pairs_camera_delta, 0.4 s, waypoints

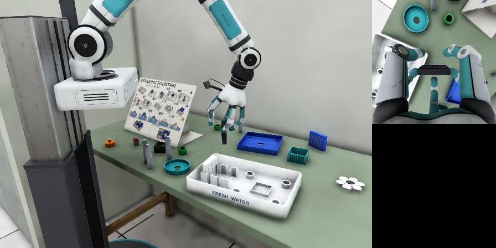R 127 -3 1017, -32 86 41, 85 6 53, 70, tips 0 -43 147, 40 -13 147, 27 36 147, -24 34 147, -43 -15 147. Base. Camera 506, -4 -94 -34

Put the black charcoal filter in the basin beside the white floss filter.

position x=-20 y=+31 z=-94 rotation rx=+1.3 ry=+15.0 rz=+10.6 grip=-14 thumb thumb_x=+0 thumb_y=+0 thumb_z=+0 index index_x=+0 index_y=+0 index_z=+0 middle middle_x=-14 middle_y=-12 middle_z=-5 ring ring_x=+0 ring_y=+0 ring_z=+0 little little_x=+16 little_y=+9 little_z=-5 | base forward=+0 left=+0 turn_left=+0.0
